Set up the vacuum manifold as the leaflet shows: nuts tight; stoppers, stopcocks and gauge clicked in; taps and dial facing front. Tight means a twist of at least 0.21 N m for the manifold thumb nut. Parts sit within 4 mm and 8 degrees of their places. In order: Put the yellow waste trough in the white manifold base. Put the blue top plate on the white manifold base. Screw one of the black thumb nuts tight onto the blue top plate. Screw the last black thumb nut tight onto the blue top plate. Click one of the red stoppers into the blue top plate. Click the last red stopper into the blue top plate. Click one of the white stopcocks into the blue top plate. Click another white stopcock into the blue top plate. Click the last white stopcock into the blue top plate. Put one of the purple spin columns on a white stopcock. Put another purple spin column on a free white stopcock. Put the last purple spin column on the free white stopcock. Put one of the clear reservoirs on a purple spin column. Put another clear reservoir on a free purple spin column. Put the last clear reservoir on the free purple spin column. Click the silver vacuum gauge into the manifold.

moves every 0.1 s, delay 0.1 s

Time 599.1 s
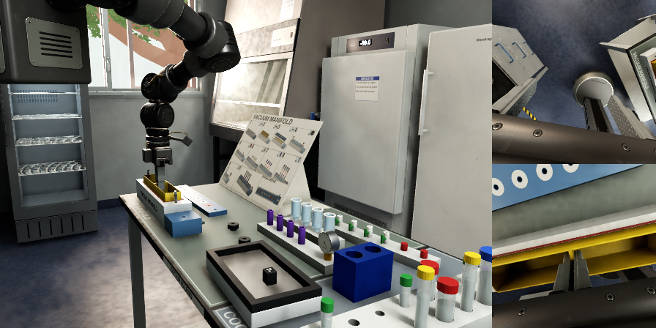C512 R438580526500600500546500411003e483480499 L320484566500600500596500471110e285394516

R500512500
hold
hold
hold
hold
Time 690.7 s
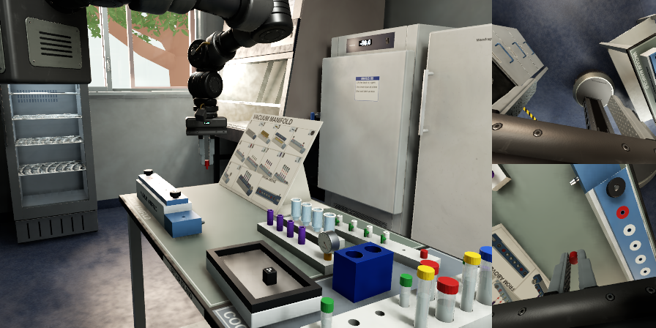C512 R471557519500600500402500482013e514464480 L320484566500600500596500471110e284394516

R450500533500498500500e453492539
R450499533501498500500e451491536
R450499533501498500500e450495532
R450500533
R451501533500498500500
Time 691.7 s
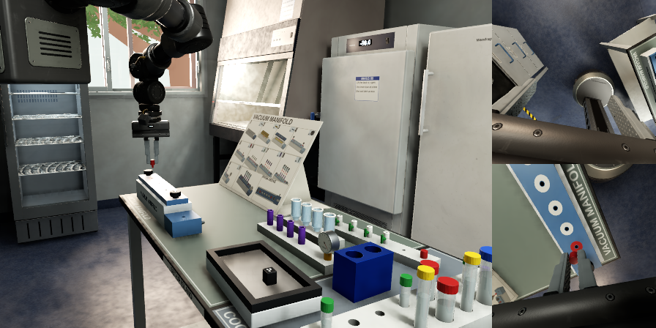C512 R426564548500600499403500477013e465467508 L320484566500600500596500471110e285394516

R500513501
hold
hold
hold
hold
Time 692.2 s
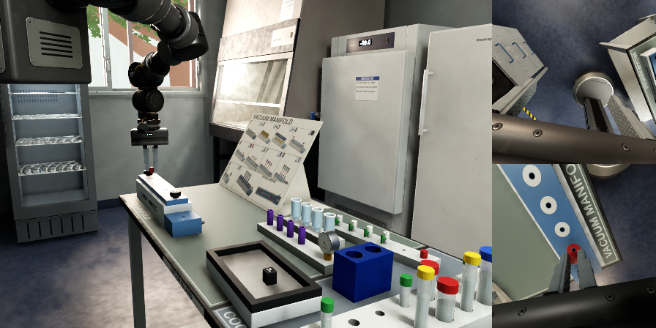C512 R426568548500600500403500477013e462472508 L321484566500600500596500471110e284394516

R501503500
R501506500
R501506500
hold
hold
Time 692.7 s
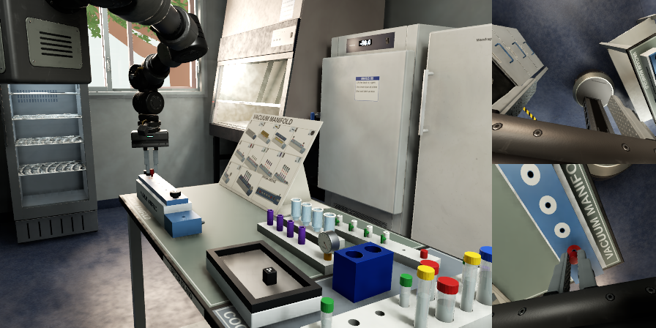C512 R426570549500600500403500477013e462473508 L321484566500600500596500471110e284394516

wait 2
R500501499
R500503499
R500505499
R500507500
R500508500
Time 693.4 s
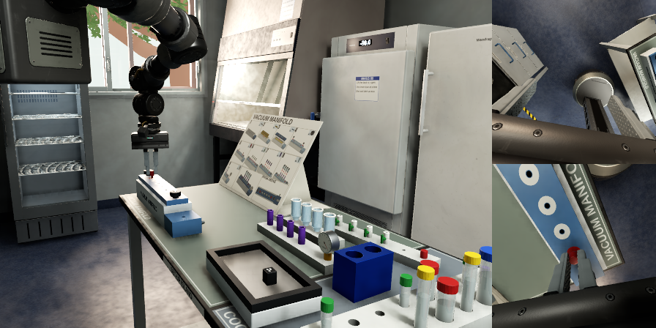C512 R426572548500600500403500477013e461474507 L320484566500600500596500471110e284394516

R500507500
R500506500
hold
hold
hold
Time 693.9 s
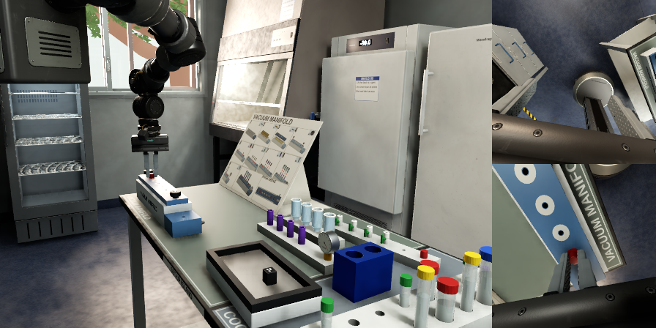C512 R426573548500600500403500477013e461476507 L320483566500600500596500471110e284394516

hold
R500502500
R500500500
R500499500
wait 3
R500500500
R500501500
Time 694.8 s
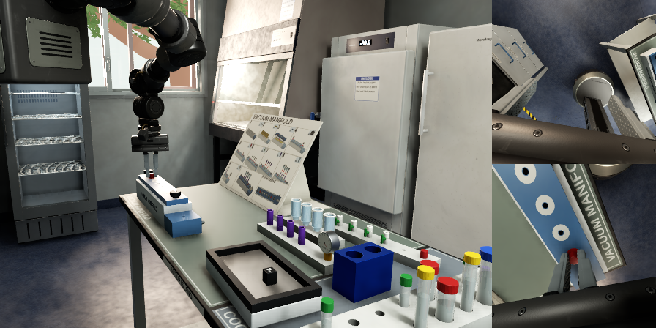C512 R426573548500600500403500477013e461476507 L320484566500600500596500471110e284394516

hold
R500501500500500500515
hold
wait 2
R500498499
R501487499e505488501
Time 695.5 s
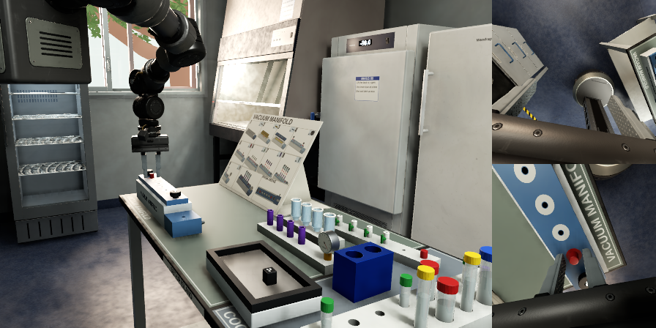C512 R426574549500600500403500477028e460476507 L320484566500600500596500471110e284394516

R503475498e510480502
R515468491e526475498
R528468481500499500500e543476492
R541479472e554483485
R548491466499498501500e556491480
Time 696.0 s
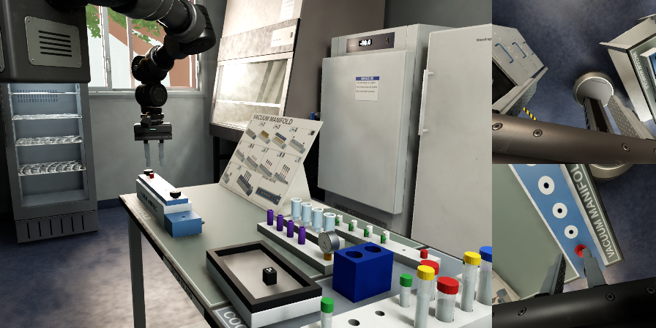C512 R431563545500600501403501476028e470467506 L320484566500600500596500471110e284394516

R552498464499498501500e557495475
R552501464499498500500e553496472
R550501464500498500500e551497469
R550499465500498500500e549495466
R551501464e546498463
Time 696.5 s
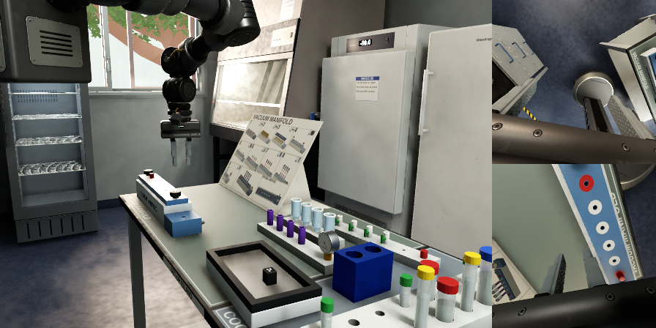C512 R456560528500600501404500473028e497463494 L321483566500600500596500471110e284394516

R551499465499499500500e542495462
R552500464499498500500e539495460
R551501464e538496456
R550499465500498500500e535494454
R550500464
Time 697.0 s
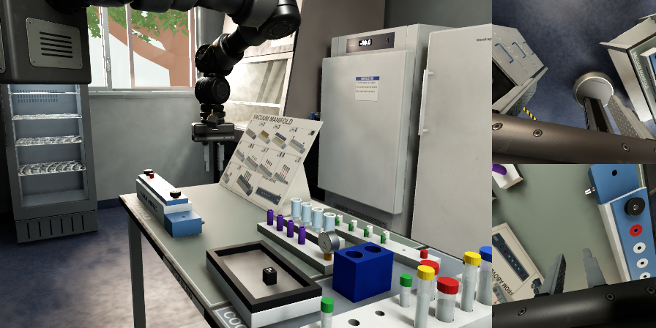C512 R481560511500600500404500471028e519461474 L321483566500600500596500471110e284394516

R551500465500498500500
R552500464500498500504
R551500464
R550500464499499499500
R551500465499498499500e514496452
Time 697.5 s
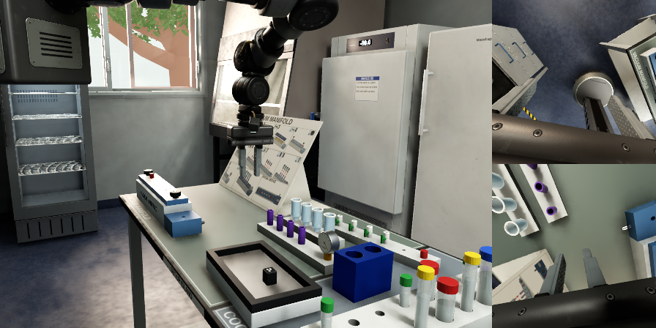C512 R506560493499600500405500468029e533460448 L321484566500600500596500471110e284394516

R551500465500498500497e512495454
R551500465500498500500
R550500465
R551499464500499499500
R552500464500498499500
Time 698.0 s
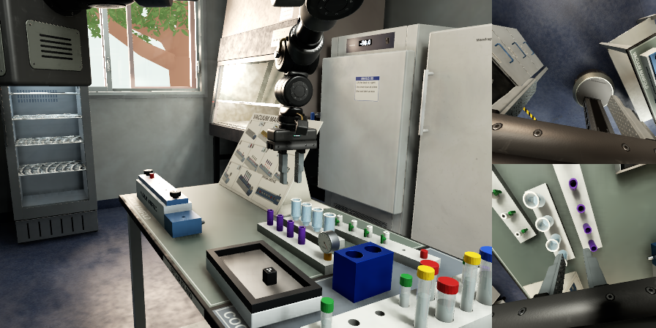C512 R530560476500600500406500465029e538459425 L320484566500600500596500471110e285395516

R550500465500498500500
R551500465500498500500e499499473
R551500465e499498479
R551500465500498499504
R551500464
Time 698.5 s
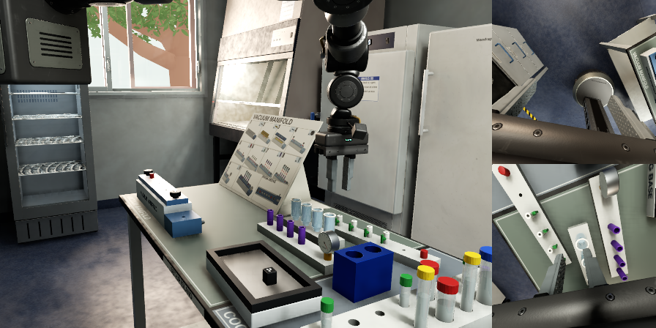C512 R556560459499600500408499462029e538459410 L321483566500600500596500471110e284394516

R551500465500498499500
R549503466500498499497
R548508467
R542517471
R535527476500499500500
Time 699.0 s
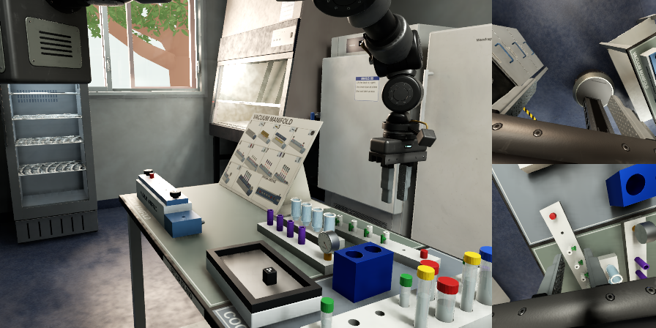C512 R580562441500600500409500459030e538461409 L321483566500600500596500471110e284394516

R524537484
R515541490
R507536495
R502526498
R499514500500500499500
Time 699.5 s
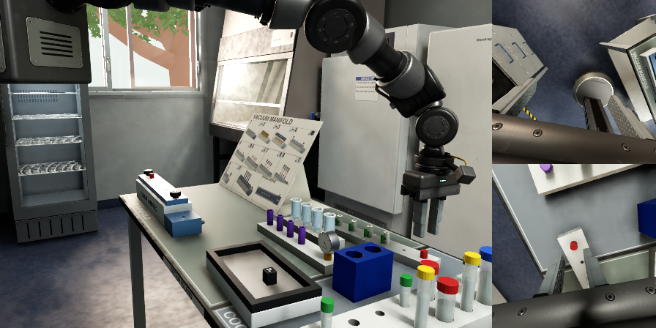C512 R592578434499600500409499458030e537475422 L321484566500600500596500471110e284394516

R499506500
hold
hold
hold
hold
R499506500
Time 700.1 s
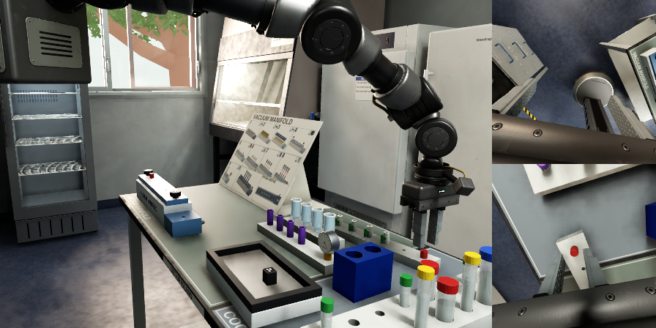C512 R592582433500600500409500458030e536478423 L321484566500600500596500471110e284394516

R499513500
R500516501
R500514501
R500508500
hold
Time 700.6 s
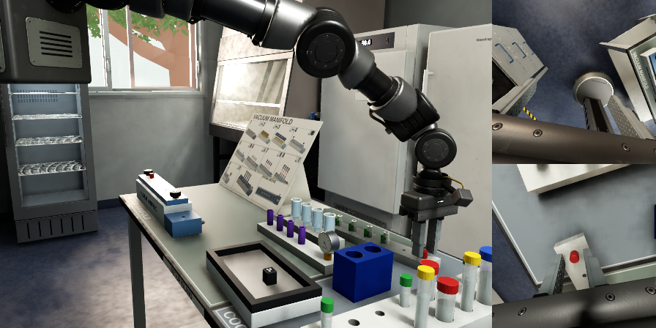C512 R592587434500600500409500458030e534484425 L321484566500600500596500471110e284394516

hold
R500500500500500500478
hold
hold
hold
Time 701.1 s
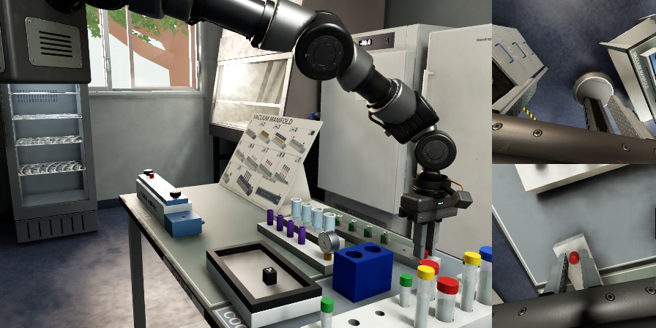C512 R592588434500600500409500458014e534485426 L320484566500600500596500471110e284394516

hold
hold
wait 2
R500487500
R500473500
R498456501
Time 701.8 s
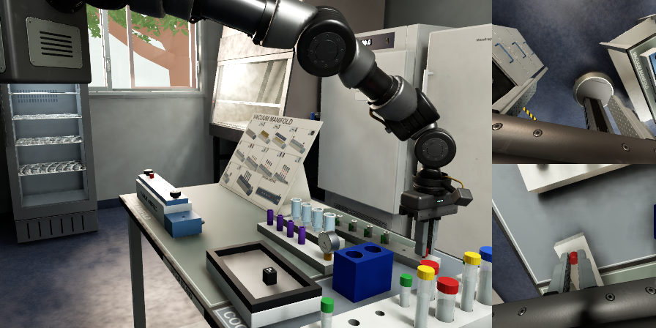C512 R592585434500600500409500458013e534483425 L321484566500600500596500471110e284394516

R492448503
R481446507
R470451513499499501500
R459464519
R452477524500498501500
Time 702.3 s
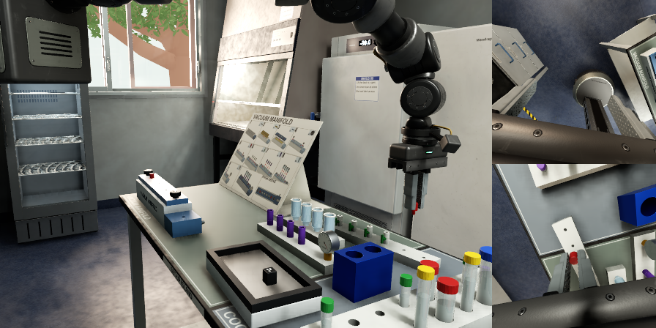C512 R584561437501600500409501458013e538462410 L320484566500600500596500471110e285394516

R447488526
R445496528500499501500
R445499528500499501500
R444500528500498501500
R444500527
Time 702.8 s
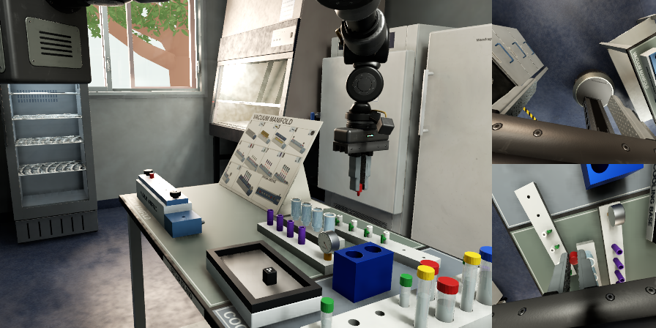C512 R558557450500600500410500456013e537459400 L321484566500600500596500471110e285394516

R443501528
R443501527500499501500
R444500528500498501500
R445500527e503498535
R445500527500499500500e501498540
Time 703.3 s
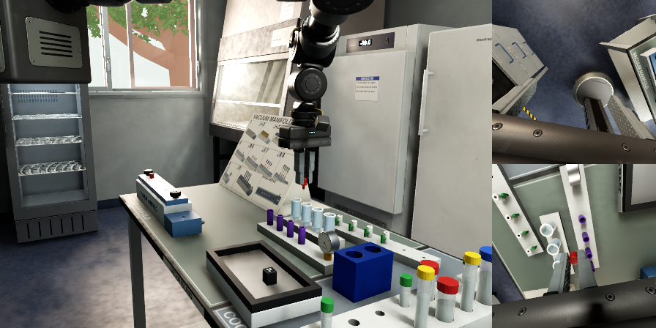C512 R531557464500600500412500453013e538460409 L321484566500600500596500471110e284394516

R445500527500499500500
R444500527500498501500
R444500527500498501500
R445500527
R445500527500499500500
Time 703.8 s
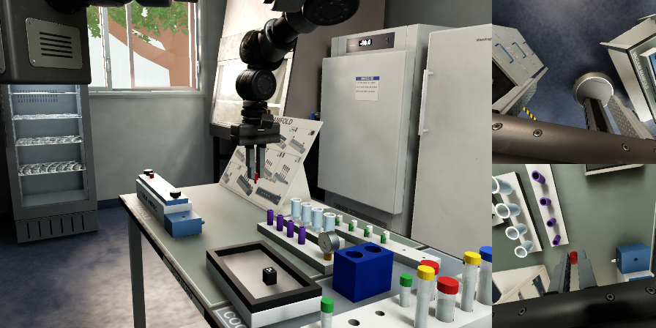C512 R504557477500600500413500451013e537460432 L321483566500600500596500471110e285394516

R445500527500498500500e480502562
R445500527
R444499528
R444500527500499501500
R445500527500498501500
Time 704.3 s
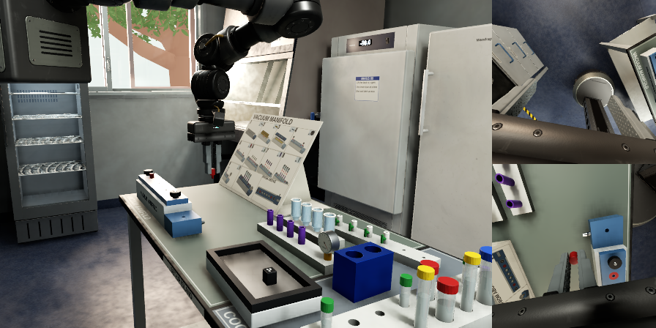C512 R477557491500600500414500450013e526462462 L321484566500600500596500471110e284394516

R446501526e456497555
R448504526500498500500e454493552
R457515521e459504540
R468525516e470517525
R482528508
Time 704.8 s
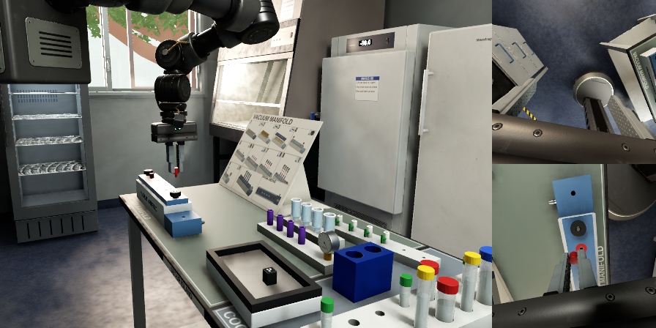C512 R452561502500600499415500447013e506463487 L320484566500600500596500471110e285394516

R493523503
R499514500
hold
hold
hold
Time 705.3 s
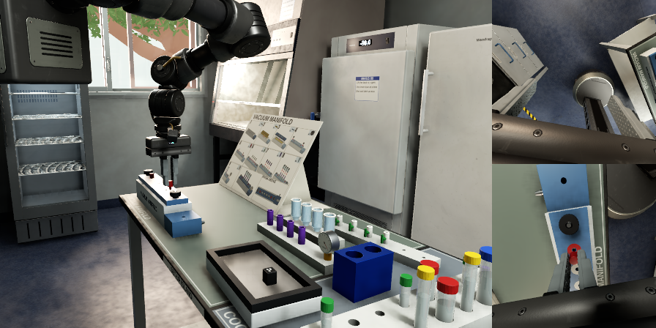C512 R449569504500600500415500447013e501470490 L321483566500600500596500471110e284394516

hold
R501503500
R501506500
R500506500
hold
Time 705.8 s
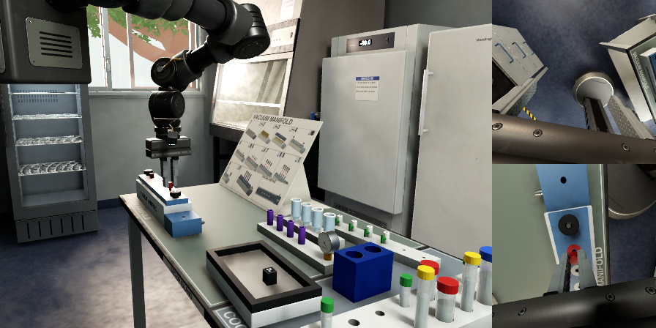C512 R449570504500600500415500447013e501471490 L321484566500600500596500471110e284394516

hold
hold
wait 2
R500501499
R500503500
R500505500
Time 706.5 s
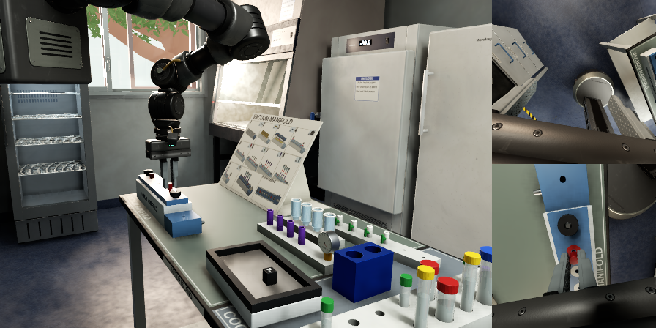C512 R449571504500600500415500447013e500472490 L321484566500600500596500471110e284394516

R500507500
R500508499
R500507500
R500506500
hold
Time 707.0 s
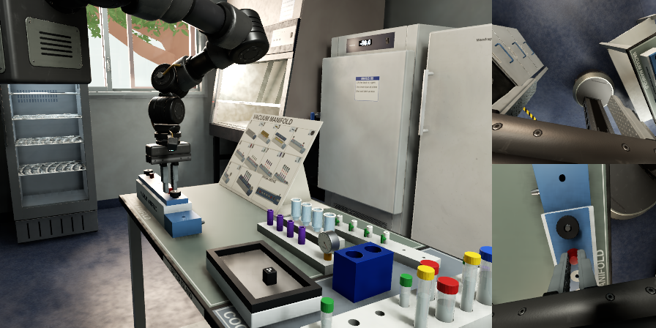C512 R449574504500600500415500447013e500474490 L321484566500600500596500471110e284394516

hold
R500505500
hold
hold
R500502500
R500499500
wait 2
